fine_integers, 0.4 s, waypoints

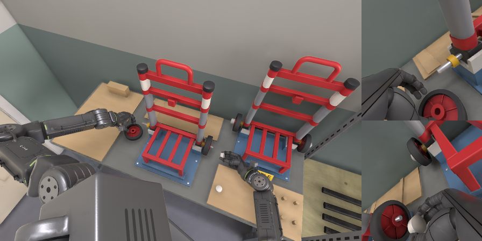R 527 -7 79, -26 95 -18, 86 14 -50, 18, tips 12 22 104, 21 54 105, 4 51 104, -9 36 47, -19 35 43. L 389 447 72, 4 -13 -99, -96 -27 0, 39, tips 12 -14 104, 20 -65 106, 5 -65 105, -8 -33 55, -18 -33 50. Base. Camera 128 -75 890, 45 34 -83, 61 -79 0
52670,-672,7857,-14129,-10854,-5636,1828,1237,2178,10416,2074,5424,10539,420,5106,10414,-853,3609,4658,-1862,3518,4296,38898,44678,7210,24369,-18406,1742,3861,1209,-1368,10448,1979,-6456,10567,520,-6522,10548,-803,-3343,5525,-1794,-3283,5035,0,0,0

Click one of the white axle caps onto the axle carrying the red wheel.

51090,-2190,7846,-15778,-14265,-4686,323,1323,3705,10020,1935,4672,10328,426,4308,10062,-862,3624,4631,-1801,3514,4219,38895,44712,7190,24370,-18403,1740,3882,1214,-1348,10449,1974,-6382,10565,517,-6527,10544,-810,-3404,5458,-1777,-3285,5046,-2,8,7
